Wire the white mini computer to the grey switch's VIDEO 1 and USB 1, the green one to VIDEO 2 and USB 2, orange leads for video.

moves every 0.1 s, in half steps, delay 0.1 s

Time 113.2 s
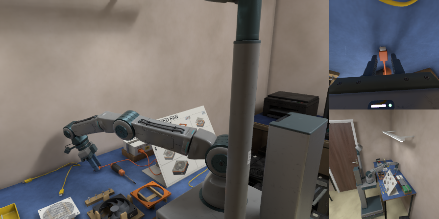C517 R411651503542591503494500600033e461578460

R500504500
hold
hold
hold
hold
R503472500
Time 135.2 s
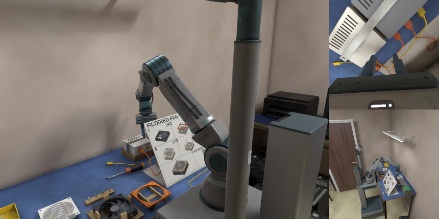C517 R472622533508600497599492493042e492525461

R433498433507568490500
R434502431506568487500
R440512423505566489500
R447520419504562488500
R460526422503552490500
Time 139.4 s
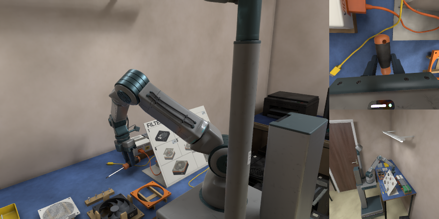C517 R452642499520598498579482442033e472534436

R483492500499434502500e509486491
R483496500499434502500
R482498497500434500500
R482500497500436500500
R482502494500436500500
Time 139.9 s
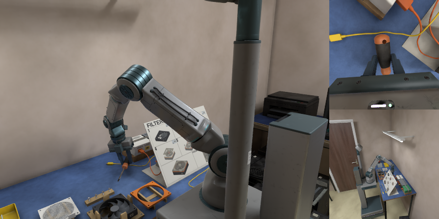C517 R447641499518598510598482498033e475530434

R483508496500434500500
R483514496499436502500
R488524496499444502500
R492532497500456500500
R497534498500474500500
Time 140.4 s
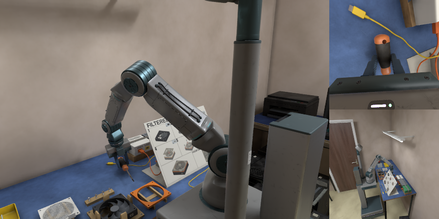C517 R443644498510598518587483547033e478528437

R498530499
R500518500
R500508500498500499511
hold
R500498500500500500500
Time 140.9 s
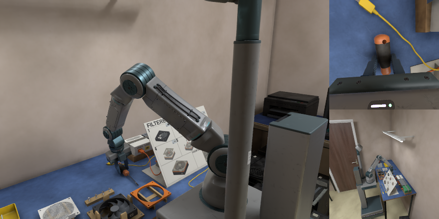C517 R443650498509598518580482557044e476530439

hold
hold
hold
R498476496
R493452493500498500500
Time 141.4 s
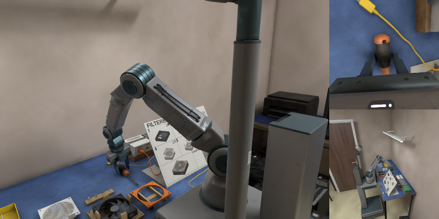C517 R443650498508598519580482557044e476530439

R479434502496484502500
R462436519492466501485
R448458539488452504500
R438482549486442502500
R436496555484436501500
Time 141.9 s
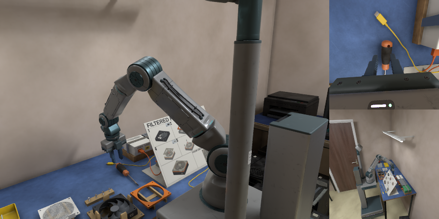C517 R433636502502599514563488577029e482526447

R439496555483438500500
R444496551486444500500
R449496547488452499500e482558556
R460498535491466499500
R473500525496480499500
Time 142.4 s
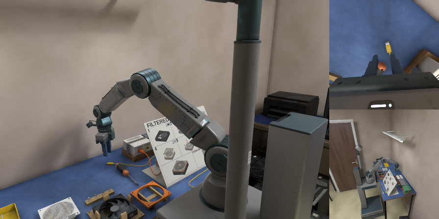C517 R420635514500600502520498598029e480537462

R486500512
hold
hold
hold
R517522500499498492500
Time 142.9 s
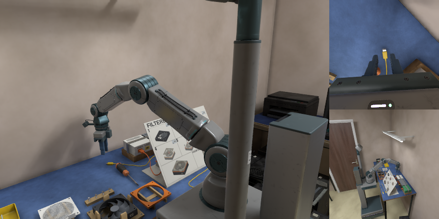C517 R416635518500600500511500599029e478543465

R533546499497496483500
R536562498497494480500
R527564497497496483500
R516554499500498490500
R504542501
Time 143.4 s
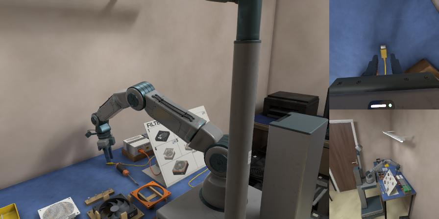C517 R423649517514599499508500600029e474551467

R500524500
R501512498
hold
hold
hold
R500502500498500499470
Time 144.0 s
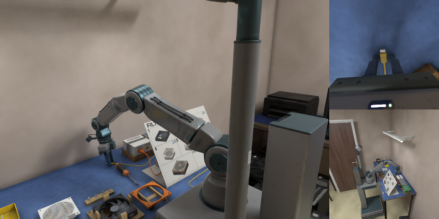C517 R423652517514599499508500600029e473552467

hold
hold
hold
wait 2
R501476498500502500500
R504446498500506500500
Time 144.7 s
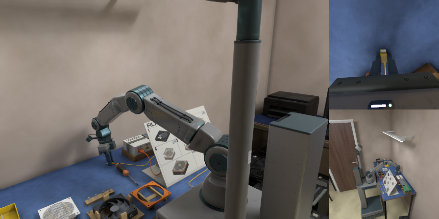C517 R423651517514599498508500600015e474552467

R519420501500512500500
R535414505500518500500
R553416511500518500500
R568424511502514501500
R578434514500512503500
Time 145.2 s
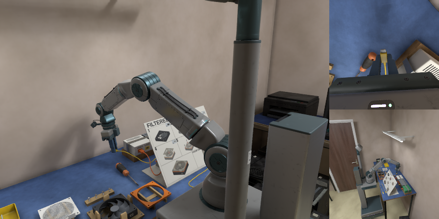C517 R431632519513599497520500598015e480540465

R583444515499512502500
R588462518500512500500e546452491
R592484519500510500500e540460492
R594510520500510500500
R593532522500514500500
